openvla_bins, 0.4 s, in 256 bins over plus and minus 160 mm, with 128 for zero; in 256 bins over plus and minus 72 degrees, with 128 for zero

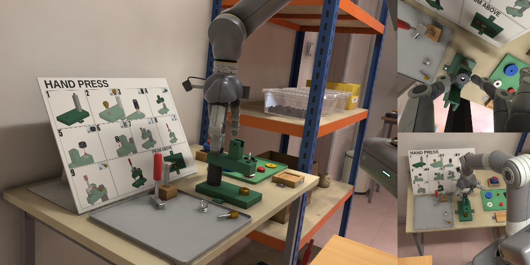R 48 27 920, -9 97 21, 20 -19 96, 33, tips 0 -30 176, 30 121 160, 0 27 178, -30 121 160. Camera 343, 9 -97 -21

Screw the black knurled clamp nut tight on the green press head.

128 128 128 129 126 128 24 128 130 127 128 126 130 128 124 127 128 126 129
